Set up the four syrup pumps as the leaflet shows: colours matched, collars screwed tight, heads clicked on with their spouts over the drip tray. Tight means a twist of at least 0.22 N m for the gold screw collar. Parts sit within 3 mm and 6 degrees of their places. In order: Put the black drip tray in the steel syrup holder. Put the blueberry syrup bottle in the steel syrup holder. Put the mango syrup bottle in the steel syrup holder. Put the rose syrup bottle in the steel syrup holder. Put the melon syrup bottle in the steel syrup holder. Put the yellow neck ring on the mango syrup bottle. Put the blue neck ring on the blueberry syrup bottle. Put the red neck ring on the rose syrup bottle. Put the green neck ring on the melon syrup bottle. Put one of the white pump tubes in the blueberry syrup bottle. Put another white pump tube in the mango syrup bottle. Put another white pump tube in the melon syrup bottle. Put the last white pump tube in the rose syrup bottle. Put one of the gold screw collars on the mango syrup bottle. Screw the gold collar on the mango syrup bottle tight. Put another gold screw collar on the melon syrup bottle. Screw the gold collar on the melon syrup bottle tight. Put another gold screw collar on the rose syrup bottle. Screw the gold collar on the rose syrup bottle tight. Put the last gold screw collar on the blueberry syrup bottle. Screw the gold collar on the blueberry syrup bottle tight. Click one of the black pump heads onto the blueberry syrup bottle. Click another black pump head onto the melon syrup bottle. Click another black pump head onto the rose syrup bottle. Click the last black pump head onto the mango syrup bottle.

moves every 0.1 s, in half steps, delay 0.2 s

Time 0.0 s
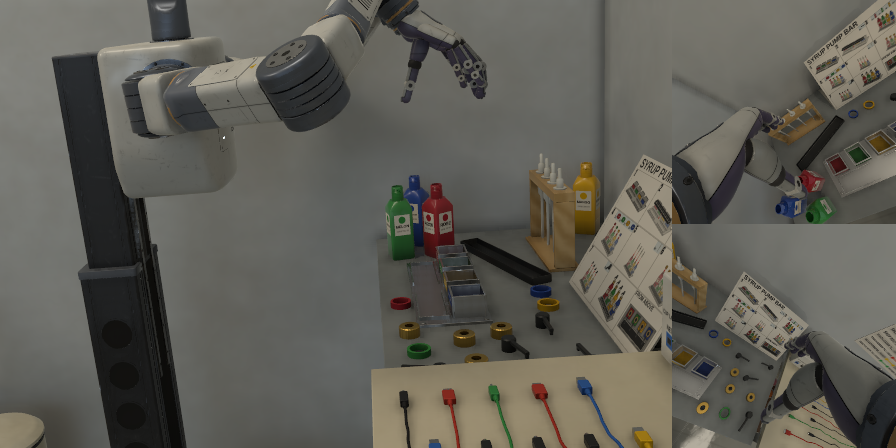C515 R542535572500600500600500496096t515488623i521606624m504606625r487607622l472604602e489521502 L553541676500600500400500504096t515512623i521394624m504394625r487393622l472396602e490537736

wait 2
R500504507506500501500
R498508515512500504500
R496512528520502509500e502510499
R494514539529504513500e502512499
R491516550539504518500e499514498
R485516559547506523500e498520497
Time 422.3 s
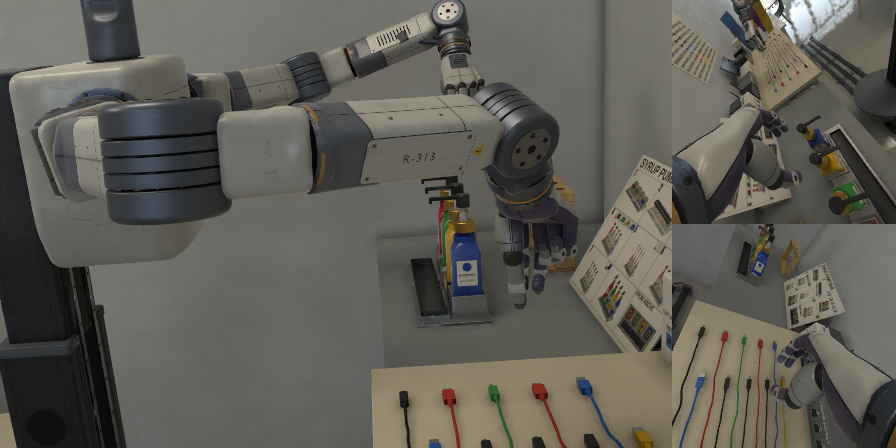C515 R547579456500600499545501589036t514521624i524572625m506572625r490540566l478539560e465525400 L555555629500600501499499600065t515493624i524413626m506414625r490460565l478461559e483531653

hold
hold
hold
hold
hold
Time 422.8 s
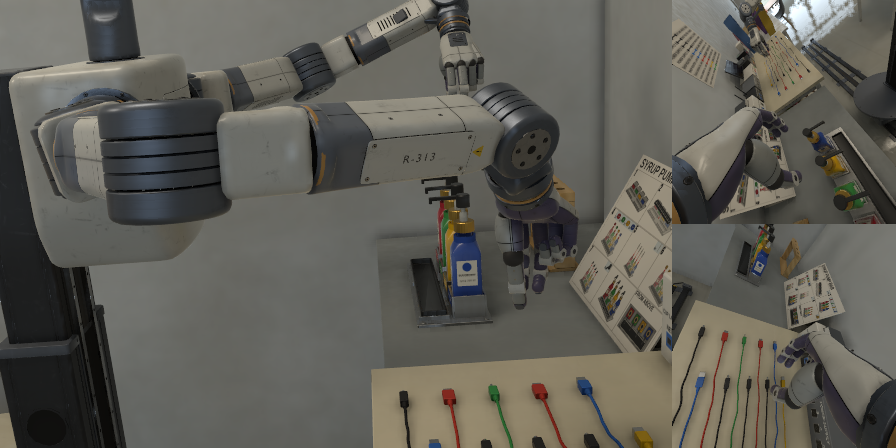C515 R547579456500600499545501589036t514521624i524572625m506572625r490540566l478539560e465525400 L556547629500600501499499600065t515493624i524413626m506414625r490460566l478461559e484527652

hold
hold
hold
hold
hold
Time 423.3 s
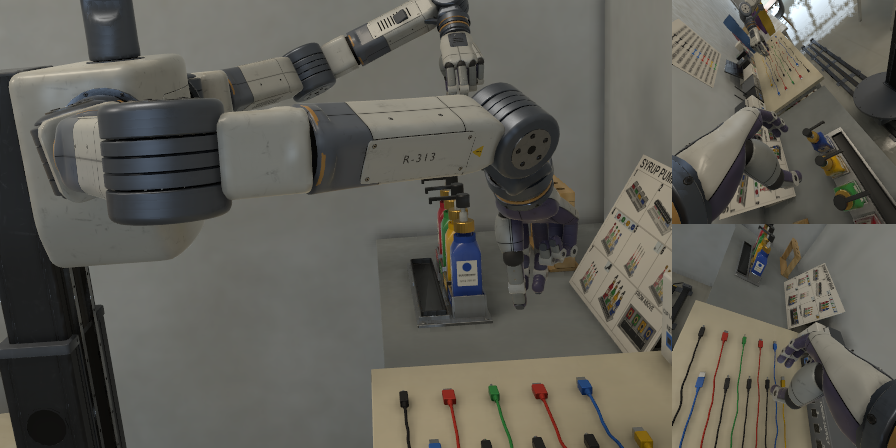C515 R547579456500600499545501589036t514521624i524572625m506572625r490540566l478539560e465525400 L556547629500600501499499600065t515493624i524413626m506414625r490460566l478461559e484527652

done
